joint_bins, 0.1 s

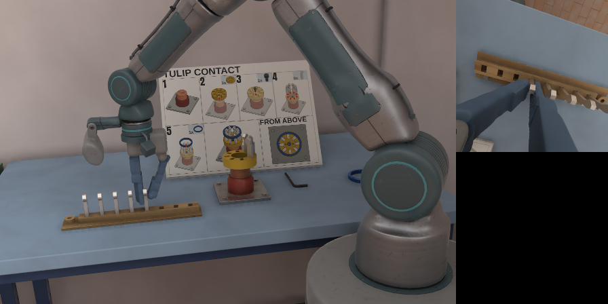R joints -53 30 101 1 50 54, 358 437 45, -1 0 -100, 2 100 0, 7. Torso joints 69. Camera -712 408 491, 94 -14 -32, -16 -99 -4

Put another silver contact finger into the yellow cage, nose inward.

128 127 127 128 130 128 0 128
